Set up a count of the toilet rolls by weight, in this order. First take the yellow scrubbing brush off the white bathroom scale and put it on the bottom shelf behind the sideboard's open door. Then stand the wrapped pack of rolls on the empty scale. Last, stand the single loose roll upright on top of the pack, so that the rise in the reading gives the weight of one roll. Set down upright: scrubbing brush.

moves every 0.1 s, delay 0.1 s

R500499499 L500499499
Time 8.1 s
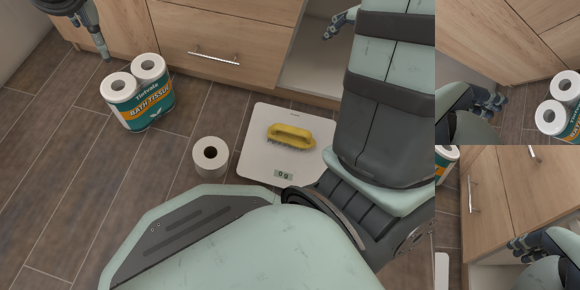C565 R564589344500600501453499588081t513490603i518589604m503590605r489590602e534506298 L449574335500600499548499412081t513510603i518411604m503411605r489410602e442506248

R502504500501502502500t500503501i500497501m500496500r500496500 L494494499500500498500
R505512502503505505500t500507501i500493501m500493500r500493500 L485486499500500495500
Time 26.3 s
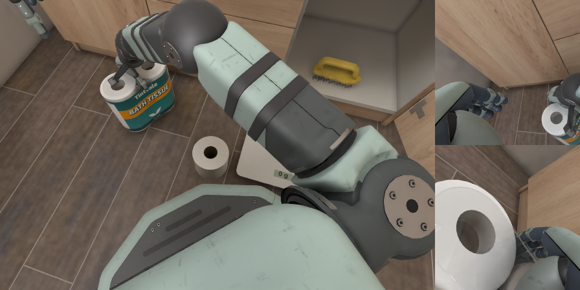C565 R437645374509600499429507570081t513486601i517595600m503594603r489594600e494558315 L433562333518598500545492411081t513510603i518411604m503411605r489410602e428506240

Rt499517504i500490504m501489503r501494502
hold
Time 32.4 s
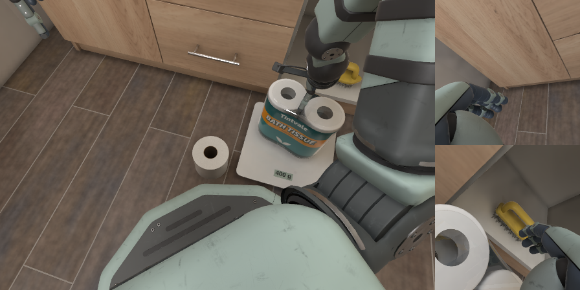C565 R559627348500600491554507584081t513476595i518606592m503604596r489603594e544511308 L433562333518598500545492411081t513510603i518411604m503411605r489410602e427506240

R473493509501495504500i500489508m500489507r500489507
R468494509501494505500i500489507m500488505r500488505
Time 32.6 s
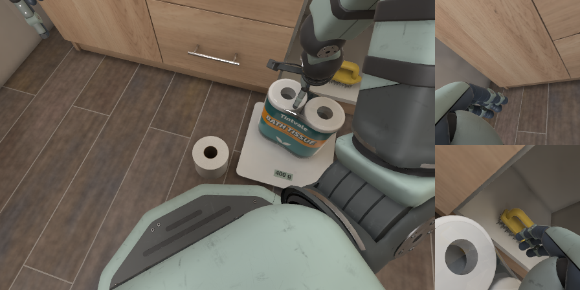C565 R554626349498600492551508586081t513482599i518600598m503597601r489597598e543510307 L433562333518598500545492411081t513510603i518411604m503411605r489410602e427506240

R464495508501492505500t500503502i500489506m500488503r500488503
R463499506500492504500t500504502i500489504m500488501r500488501
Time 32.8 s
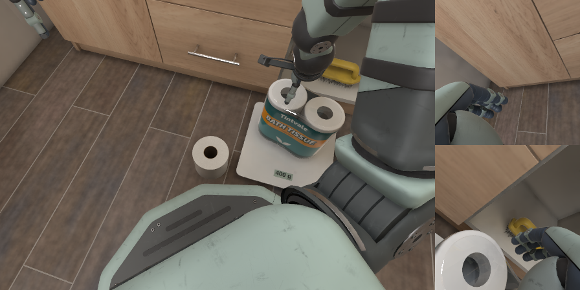C565 R546624351495600493547509588081t513485601i517594602m503590604r489590602e541510306 L433562333518598500545492411081t513510603i518411604m503411605r489410602e427506240

R462501504500492503500t500505503i500488503m500490501r500489500
R462506500500491502500t500507502i500491501m500490500r500489500
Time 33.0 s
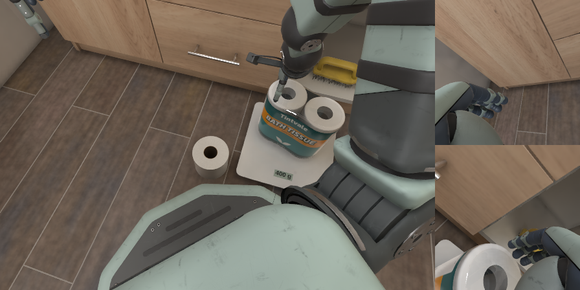C565 R538624353493599492541510591081t513487602i517587605m503583605r489582602e537510306 L433562333518598500545492411081t513510603i518411604m503411605r489410602e427506240

R463509496499491502500t500509502i500492500m500490500r500495500
R465513492499491501500t500511501i500491500m500495500r500495500
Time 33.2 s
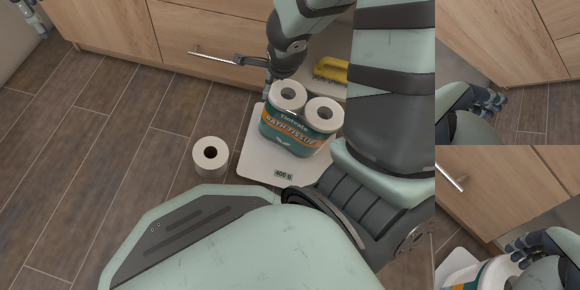C565 R530626352492599491535511593076t513490603i517580605m503577605r490576602e533512307 L433562333518598500545492411081t513510603i518411604m503411605r489410602e427506240

R468516489499491500500t500511501i500495500m500495500r500496500
R470519486499491498500t500508500i500495500
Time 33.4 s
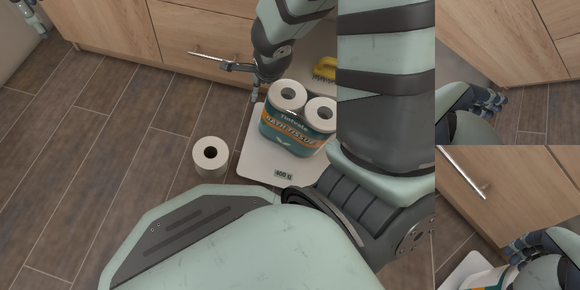C565 R523629350493599490528512595063t513498606i517575605m503573605r490574602e528514308 L433562333518598500545492411081t513510603i518411604m503411605r489410602e427506240

R472521484498492498500t500507499i500496500m500498500
R474522483498492497500t500499500i500497500m500498500
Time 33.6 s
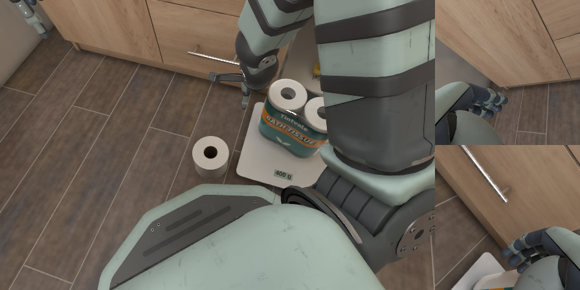C565 R517633347495599488522513597056t513503605i517573605m504571605r490571602e521517309 L433562333518598500545492411081t513510603i518411604m503411605r489410602e427506240

R475523482499492497500t500507500i500493500m500497500
R475523482499492497500t500500499i500499500m499500500
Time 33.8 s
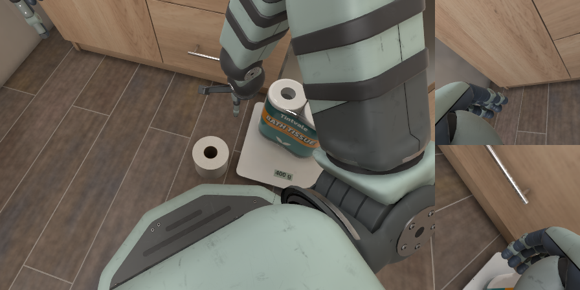C565 R511638343498599486517514598054t513504605i517571605m504570605r490571602e514521309 L433562333518598500545492411081t513510603i518411604m503411605r489410602e428506240

R475523482499492498500t500502499i500501500m500501500
R477524483499493498500t500501500e476524503
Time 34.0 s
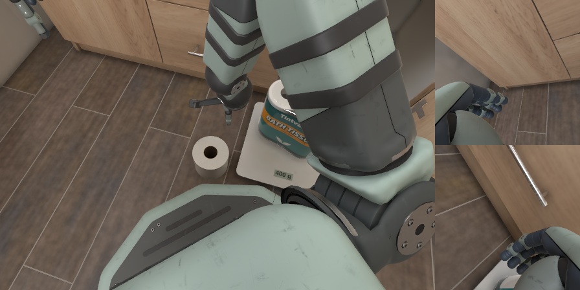C565 R506643339501599486512514598049t513507605i517568605m503569605r490571602e508526309 L433562333518598500545492411081t513510603i518411604m503411605r489410602e428506240

R478526485500493498500e483527510
R482525489500495498500e487527511
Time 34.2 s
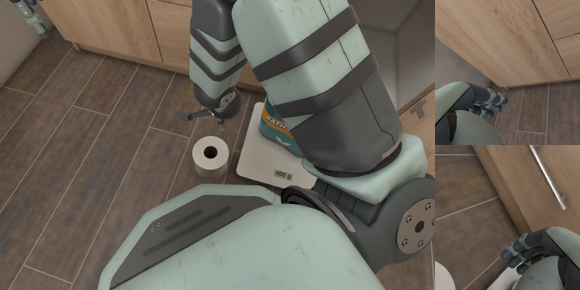C565 R501649336503599485507515599051t513507604i517570605m503570605r490571602e504531311 L433562333518598500545492411081t513510603i518411604m503411605r489410602e428506240

R487523493e491525511
R491519496500499500500e495522510
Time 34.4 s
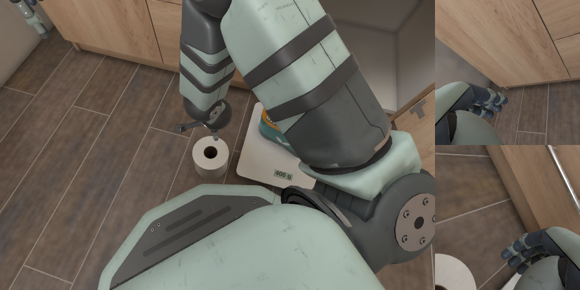C565 R498654334505599485504515599050t513508605i517571605m503571605r490571602e502537313 L433562333518598500545492411081t513510603i518411604m503411605r489410602e428506240

R494515498e498517509
R497507499e499510505
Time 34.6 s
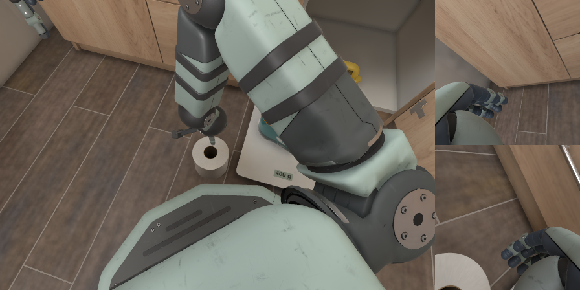C565 R496658333505599485504515599050t513508605i517571605m503571605r490571602e501540315 L433562333518598500545492411081t513510603i518411604m503411605r489410602e428506240

R499502500500500500500
hold
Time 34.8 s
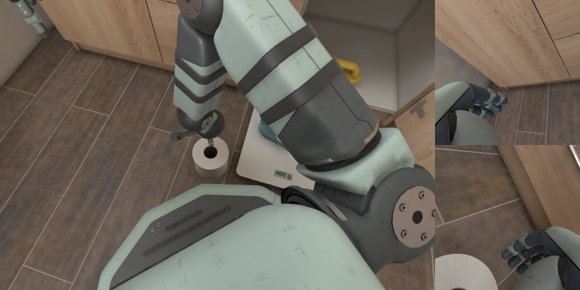C565 R496659333505599485503515599050t513508605i517571605m503571605r490571602e501541315 L433562333518598500545492411081t513510603i518411604m503411605r489410602e428506240

hold
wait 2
R499505498
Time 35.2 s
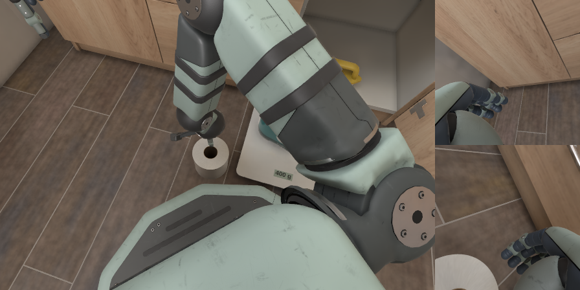C565 R496659333505599485503515599050t513508605i517571605m503571605r490571602e501541315 L433562333518598500545492411081t513510603i518411604m503411605r489410602e428506240

R497512497e498515506
R498517497e501521511
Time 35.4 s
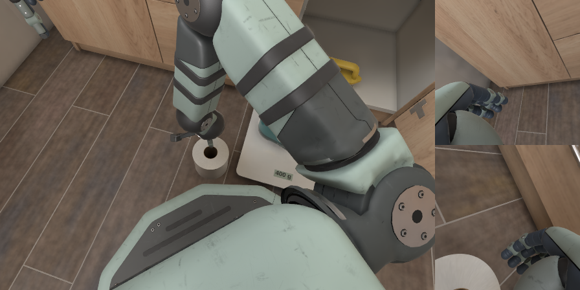C565 R498660332505599485503515599050t513508605i517571605m503571605r490571602e503542316 L435561333518598500546492411081t513510603i518411604m503411605r489410602e430504240

R499519498e500523510
R500519498e497522506
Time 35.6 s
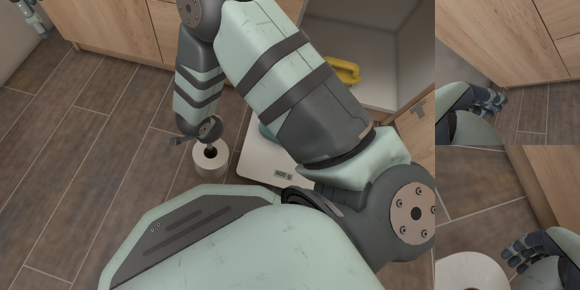C565 R495666332505599485504515599050t513508605i517571605m503571605r490571602e501548318 L433562333518598500545492411081t513510603i518411604m503411605r489410602e428506240

R500518498e495521503
R501516499e495518502
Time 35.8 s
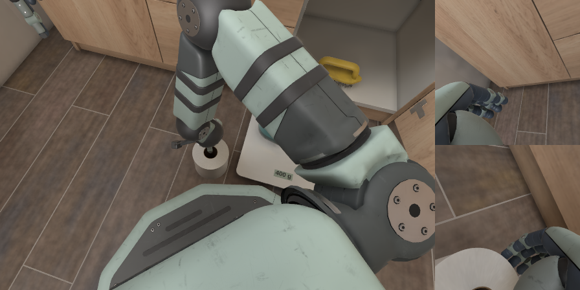C565 R495670331505599485504515599050t513508605i517571605m503571605r490571602e500552319 L433562333518598500545492411081t513510603i518411604m503411605r489410602e428506240

R501512499e496514501
R500507499e497508500
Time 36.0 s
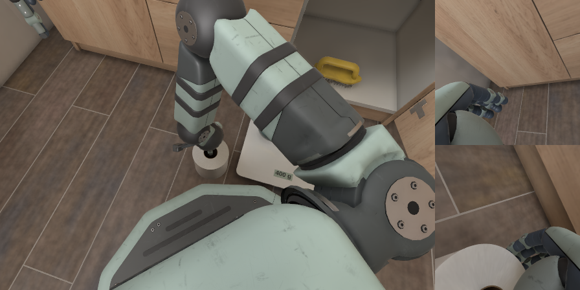C565 R495673331505599485504515599050t513508605i517571605m503571605r490571602e499555319 L433562333518598500545492411081t513510603i518411604m503411605r489410602e428506240

R500502499e500504501
Re501501501
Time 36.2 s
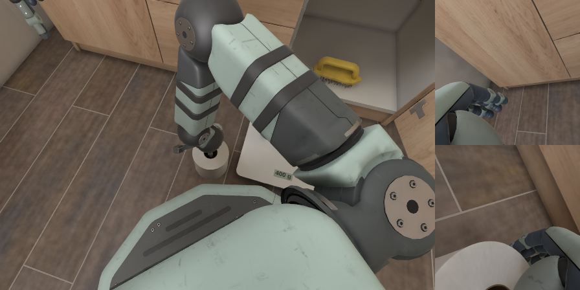C565 R495674331505599485504515599050t513508605i517571605m503571605r490571602e499556319 L433562333518598500545492411081t513510603i518411604m503411605r489410602e428506240

hold
Ri500498500m500498500r500498500
Rt500504500i500495500m500495500r500495500
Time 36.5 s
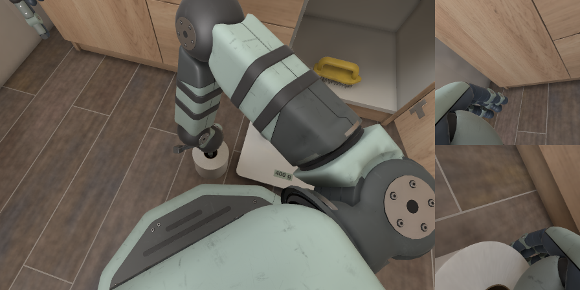C565 R495674331505599485504515599050t513508605i517571605m503570605r490571602e499556319 L433562333518598500545492411081t513510603i518411604m503411605r489410602e428506240

hold
Ri500495500m500495500r500495500
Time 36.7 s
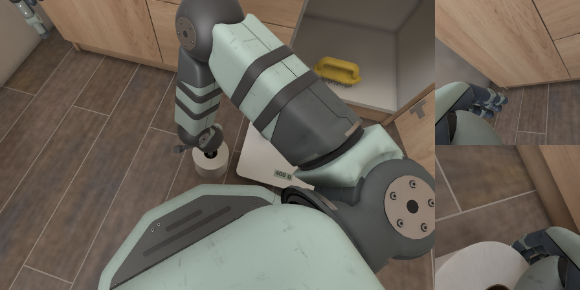C565 R495674331505599485504515599044t513510605i517567605m504567605r490567602e499556319 L433562333518598500545492411081t513510603i518411604m503411605r489410602e428506240

Rt500504500i500495500m500495500r500495500
Rt500504500i500495500m500495500r500495500
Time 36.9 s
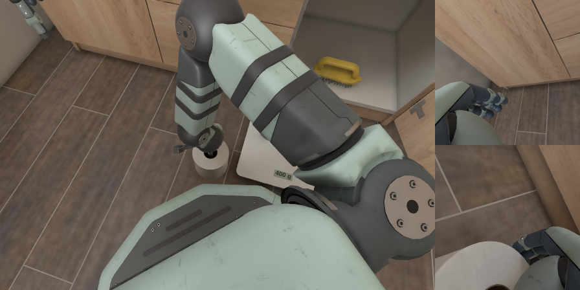C565 R495674331505599485504515599040t513512605i517565605m504564605r490565602e499556319 L433562333518598500545492411081t513510603i518411604m503411605r489410602e428506240

Rt500504500i501500500m500495500r500495500
Rt500505500i500501500m500495500r500495500
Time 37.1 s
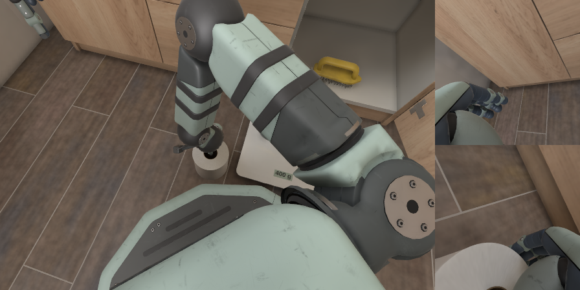C565 R495674331505599485504515599035t513515605i517563605m504561605r490562602e499556319 L433562333518598500545492411081t513510603i518411604m503411605r489410602e428506240

Rt500505500i500502500m500495500r500495500
Rt500505500m500499500r500495500
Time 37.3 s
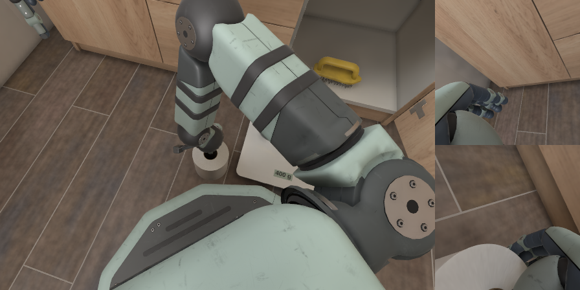C565 R495674331505599485504515599033t513516605i518564605m504560606r490559602e499556319 L433562333518598500545492411081t513510603i518411604m503411605r489410602e428506240

Rt500504499i500497500m500499499r500497500
Rt500508498i500495499m500497498
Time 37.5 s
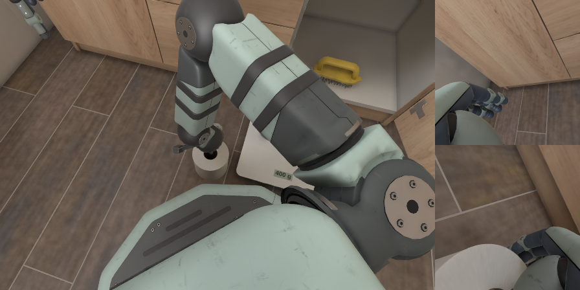C565 R495674331505599485504515599032t513517605i518564605m503560606r490556602e499556319 L433562333518598500545492411081t513510603i518411604m503411605r489410602e428506240

Rt500512497i500493499m500495498r500498499
Rt500511498
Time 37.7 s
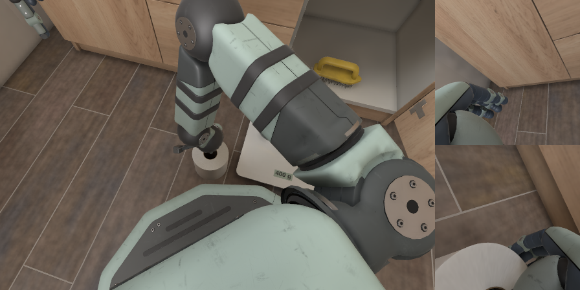C565 R495674331505599485504515599029t513518604i518561605m503560605r490556602e499556319 L433562333518598500545492411081t513510603i518411604m503411605r489410602e428506240

Rt500511498i500494499m500494499r500497499
Rr500498500
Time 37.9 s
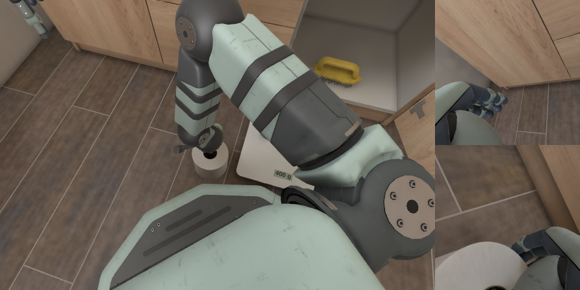C565 R495674331505599485504515599028t513519605i518560605m503559605r489555602e499556319 L433562333518598500545492411081t513510603i518411604m503411605r489410602e428506240

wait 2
R502489500500501499500
R504477501500503499500
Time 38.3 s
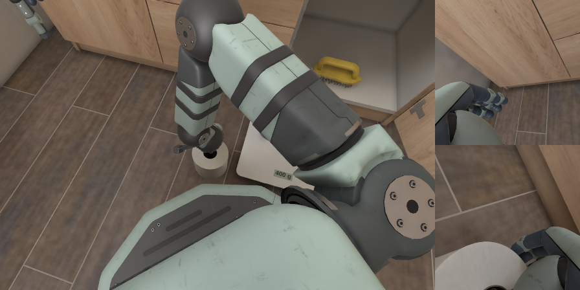C565 R495673331505599485504515599028t513519605i518560605m503559605r489555602e499555319 L433562333518598500545492411081t513510603i518411604m503411605r489410602e428506240

R510464502501507500500
R516457502500512500500
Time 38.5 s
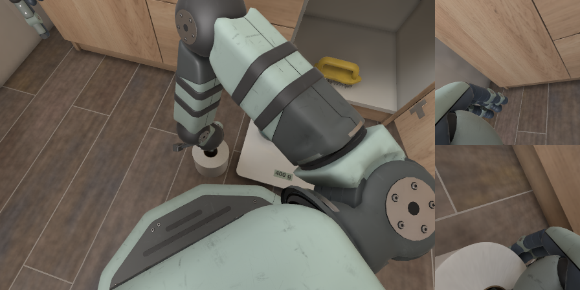C565 R496668331505599485507515599028t514519605i518560605m503558605r489555602e501548318 L433562333518598500545492411081t513510603i518411604m503411605r489410602e428506240

R522453502500516500500
R525453503500519500500
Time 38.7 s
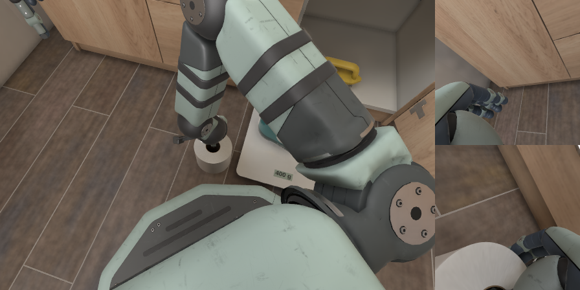C565 R500658332504599485516514598027t514519605i518560605m503558605r489555602e506539317 L433562333518598500545492411081t513510603i518411604m503411605r489410602e428506240

R527454503500520500500
R527456502500520500500
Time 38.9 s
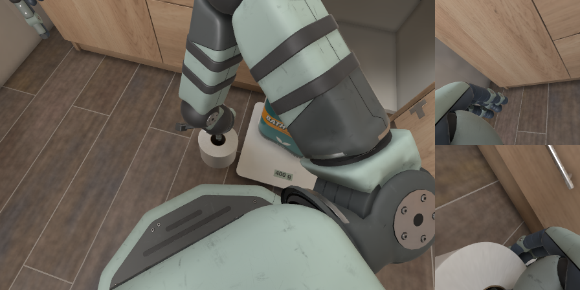C565 R506648333501599485530514594027t514519605i518560605m503558605r489555602e512530315 L433562333518598500545492411081t513510603i518411604m503411605r489410602e428506240

R527458502500520500500
R527459503500519500500
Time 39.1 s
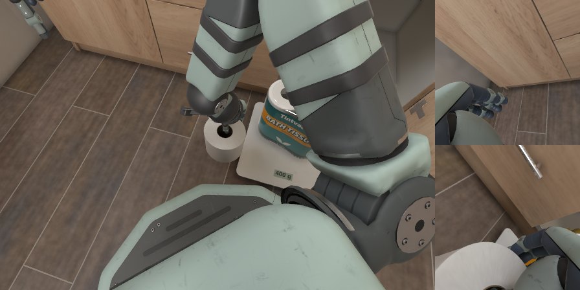C565 R511639333499599485543514589027t514519605i518560605m503558605r489555602e519522312 L433562333518598500545492411081t513510603i518411604m503411605r489410602e428506240

R527461503500519500500
R528464503500520500500t498510498i500496500r500498499e535478485
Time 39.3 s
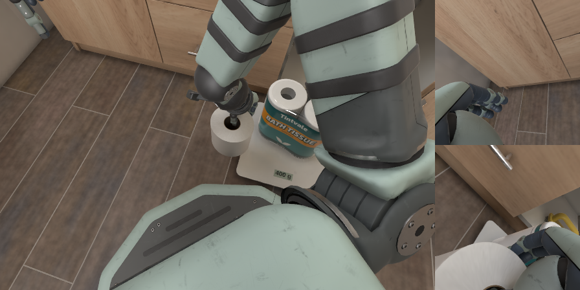C565 R517631334496599485555515582027t514519605i518560605m503558605r489555602e527515309 L433562333518598500545492411081t513510603i518411604m503411605r489410602e427506240

R528468504500520499500e533482487
R528471504500520500500
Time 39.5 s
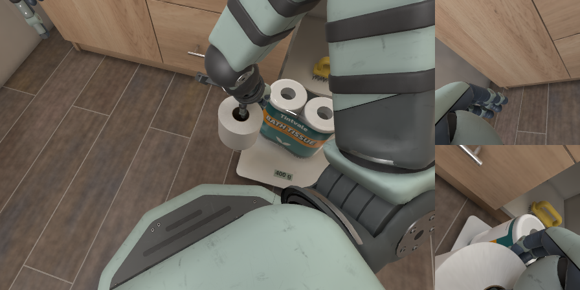C565 R523624335494599486567515573027t513519605i518560605m503558605r489555602e534511306 L433562333518598500545492411081t513510603i518411604m503411605r489410602e427506240

R529473504500520500500
R530477504500519500500
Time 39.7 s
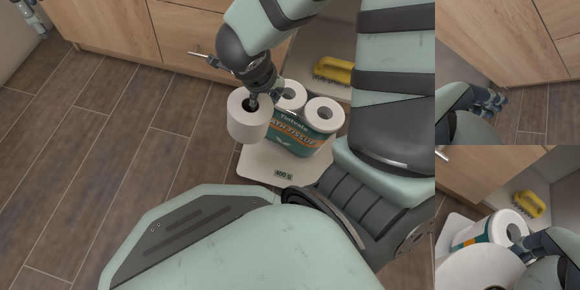C565 R529618336492599487577515563027t513519605i518560605m503558605r489555602e540508303 L433562333518598500545492411081t513510603i518411604m503411605r489410602e427506240

R530481505500519499500
R530484505500519499500
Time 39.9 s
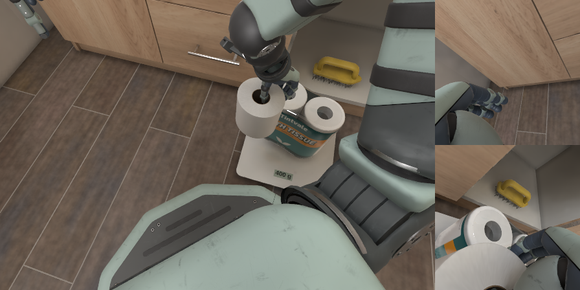C565 R535613337490599488585515551027t513519605i518560605m503558605r489555602e545506301 L433562333518598500545492411081t513510603i518411604m503411605r489410602e427506240

R531488505501520500500
R532491505501520500500
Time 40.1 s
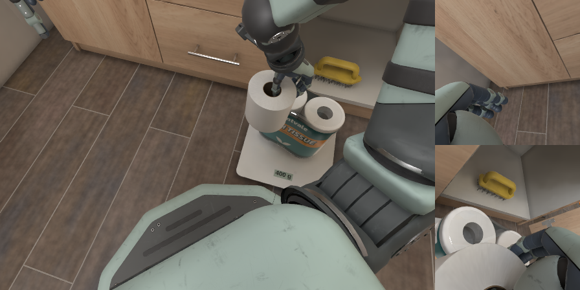C565 R541610338489599489591514539027t513519605i518560605m503558605r489555602e549506300 L433562333518598500545492411081t513510603i518411604m503411605r489410602e427506240

R533495506500519500500
R533498506500519500500
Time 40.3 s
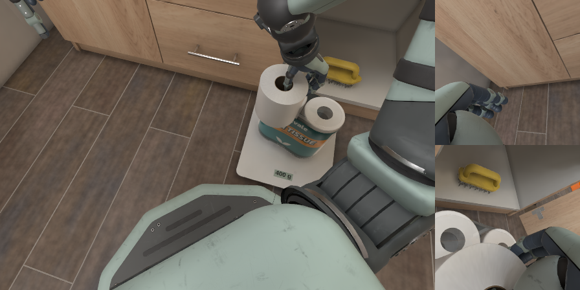C565 R548609339487599491596514525027t513519605i518560605m503558605r489555602e553506300 L433562333518598500545492411081t513510603i518411604m503411605r489410602e427506240

R533500506500519499500
R532501506500519499500
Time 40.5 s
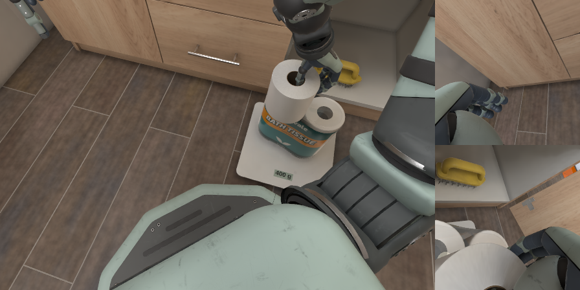C565 R555609341486599493598515511027t513519605i518560605m503558605r489555602e556508301 L433562333518598500545492411081t513510603i518411604m503411605r489410602e427506240

R530504506500518500500
R527508505501516500500
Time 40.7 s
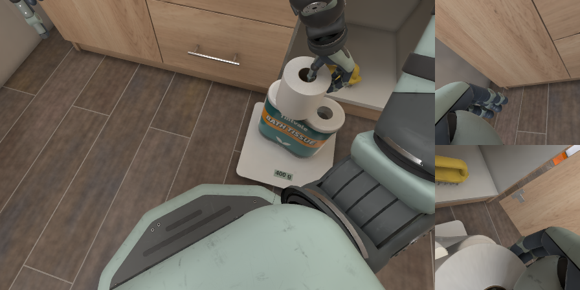C565 R562609342486599495599514497027t513519605i518560605m503558605r489555602e558509303 L433562333518598500545492411081t513510603i518411604m503411605r489410602e427506240

R519513503501511500500
R511515502500506500500
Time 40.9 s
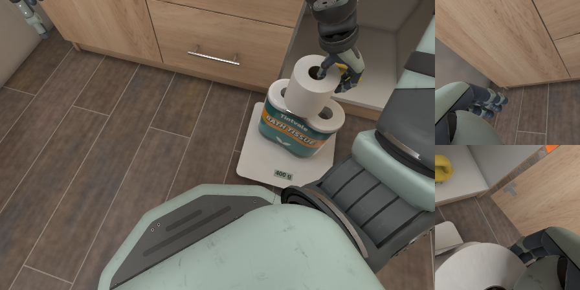C565 R568612344485599497598514487027t513519605i518560605m503558605r489555602e561511306 L433562333518598500545492411081t513510603i518411604m503411605r489410602e427506240

R504512501500503500500
R501508500
